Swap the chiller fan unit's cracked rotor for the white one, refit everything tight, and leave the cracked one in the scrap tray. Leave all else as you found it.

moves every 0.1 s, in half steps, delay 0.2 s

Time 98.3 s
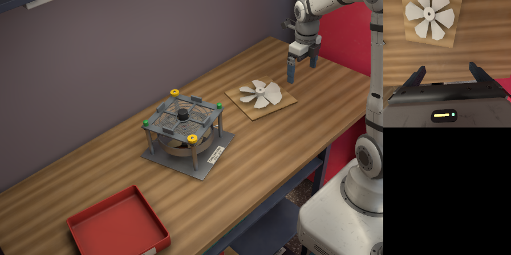C542 R570698526500600500575500566110e592591450

hold
R490484495500498500500
R474460486500496500500
R452438475500492500500
R434428467500490500500
R421430461500488500500
R414438458500488500500
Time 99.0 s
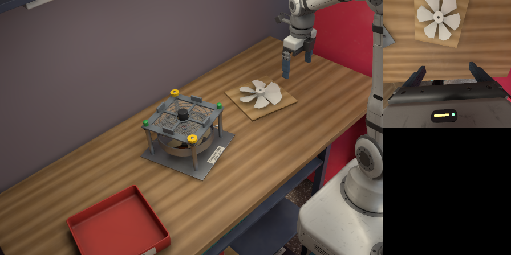C542 R561687522501600500572500570110e592589444

R406452454498488501500
R401468452499488503500
R396482449499488503500
R395490447498488501500
R396496449500488500500
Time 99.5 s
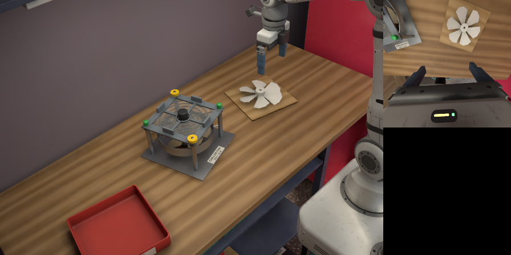C542 R534676508500600500563500578110e588589438

R394498450500488500500
R394498450499488503500
R396498449499488503500
R396498449499488503500
R395498447500488500500
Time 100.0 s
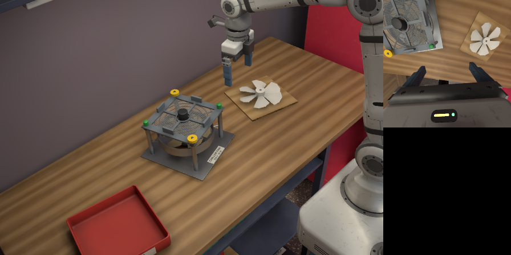C542 R510675496500600500555500584110e578591439

R398498450500488500500
R406498454498490501500
R421498461499492503500
R438498470499492503500
R459498481
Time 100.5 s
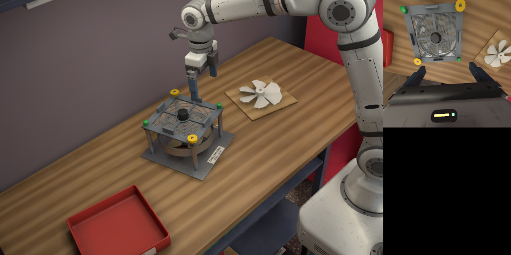C542 R485674484500600500547500588110e565595441

R479500491500498500500
R492500496
hold
R500500500
hold
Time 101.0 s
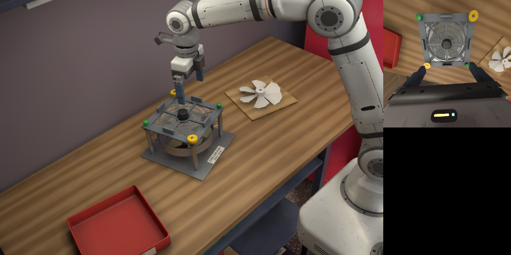C542 R479674481500600500545500590110e561597441

hold
R501506491500526500460
R499512481500556500460
R498520473500584500460
R497522469500600500460
R498526467498606501460
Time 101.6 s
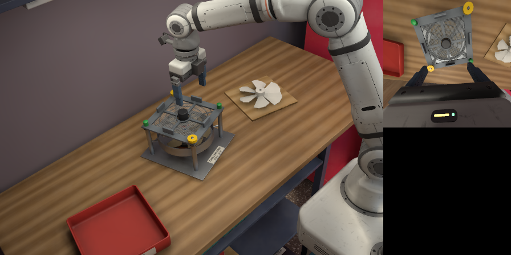C542 R479677477500600500579500562087e561596440

R496524467499608503460
R499524468500608500500
R499524468500610500500
R496526467500610500500
R498526467498610501500
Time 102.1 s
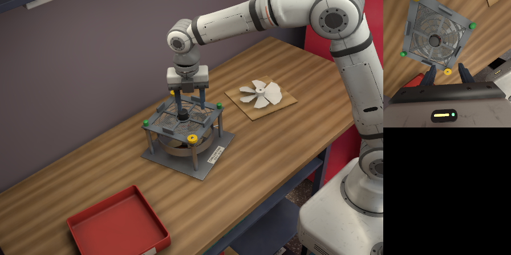C542 R478683469500600500598500479046e561596437

R496526467498608501500
R497526469498608501500
R497524469500600500500
R498520473500590500500
R498516477500574500500
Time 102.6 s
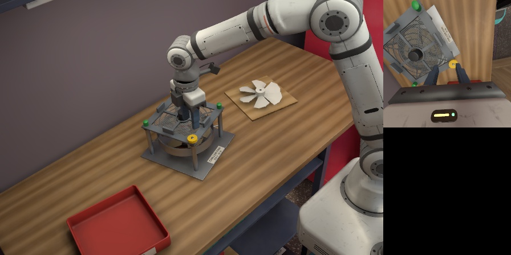C542 R478690461500600500539500408042e560596435

R498512484500556500500
R501508491500534500500
R500502496498516501500
hold
hold
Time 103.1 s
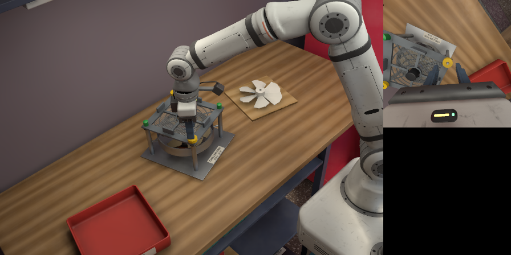C542 R478693457500600500496500400042e559596434

R500500500
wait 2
R500516500502500499500
R502532499
R501536497
R501530497
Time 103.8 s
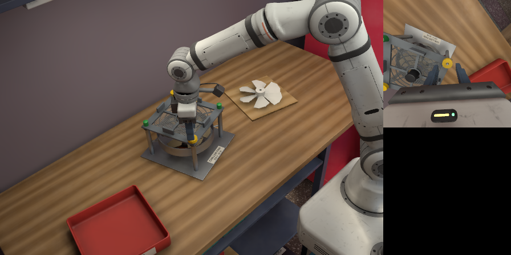C542 R478697457500600501496500400042e558597434

R501520497
R500512500
hold
hold
R502498499500502500475
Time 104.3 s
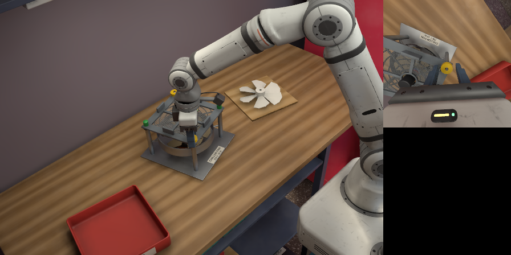C542 R478701457500600500496500400042e556598434

hold
hold
R500500500
hold
hold
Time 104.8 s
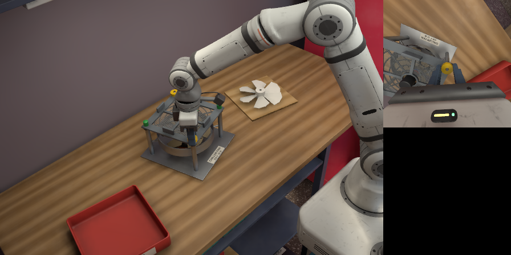C542 R478701457500600501495501400027e556598434

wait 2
R499500498500452500500
R499500498500406500500
R499500498500386500500
R499500498500384500500
R499500498500384500500
R499500498500384500500
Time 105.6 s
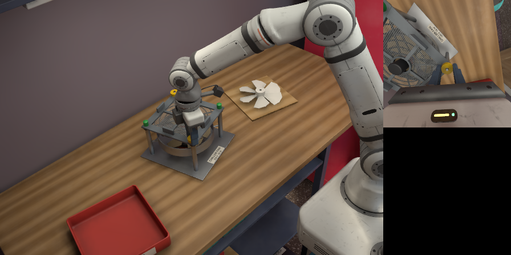C542 R478701457500600500563501422027e556598434

R499500498500386500500
R499500498500386500500
R499500498502384499500
R499500498502384499500
R499500498500384500500
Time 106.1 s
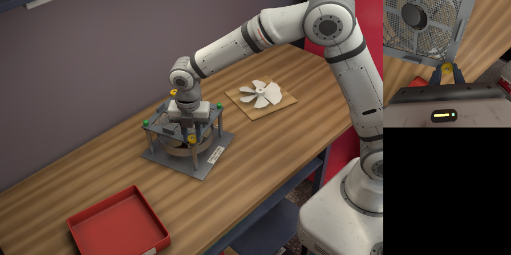C542 R478701457499600500599500514027e556598434

R499500498499384498500
R499500498502384499500
R499500498502386499500
R499500498502386499500
R499500498502384499500
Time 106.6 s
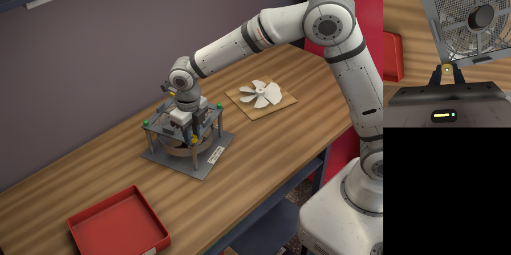C542 R478701457500600500538500593027e556598434

R499500498502384499500
R499500498500384500500
R499500498500384500500
R499500498500384500500
R499500498501384502500
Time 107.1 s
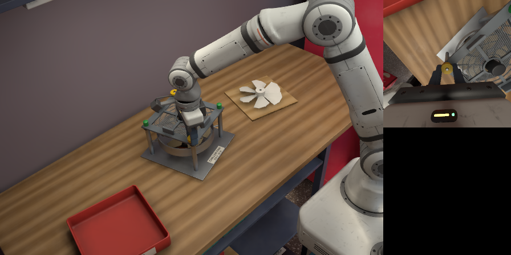C542 R478701457500600500439500579027e556598435

R499500498501386502500
R499500498500386500500
R499500498500384500500
R499500498501384502500
R499500498501384502500
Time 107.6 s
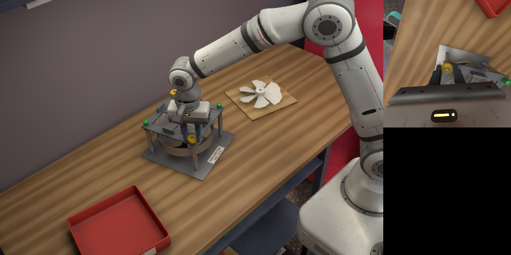C542 R478701457500600500401500488027e556598435

R499500498500384500500
R499500498500392500500
R499500498500432500500
R499500498500474500500
hold
